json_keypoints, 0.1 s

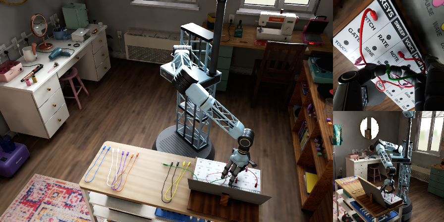R 236 767 91, 6 5 -100, 100 -2 6, 5, tips 0 -16 158, 30 94 177, 0 12 160, -30 94 176. Base. Camera 1189 1318 1410, -46 -62 -63, -80 60 0
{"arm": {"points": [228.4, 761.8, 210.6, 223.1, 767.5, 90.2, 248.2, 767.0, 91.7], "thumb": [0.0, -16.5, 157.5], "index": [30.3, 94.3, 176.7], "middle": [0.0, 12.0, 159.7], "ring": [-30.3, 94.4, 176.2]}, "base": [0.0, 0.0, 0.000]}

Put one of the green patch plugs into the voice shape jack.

{"arm": {"points": [227.7, 760.8, 208.2, 225.1, 766.2, 87.9, 245.0, 765.8, 89.1], "thumb": [0.0, 3.9, 144.4], "index": [30.3, 94.9, 176.4], "middle": [0.0, -19.1, 137.5], "ring": [-30.3, 94.0, 176.3]}}
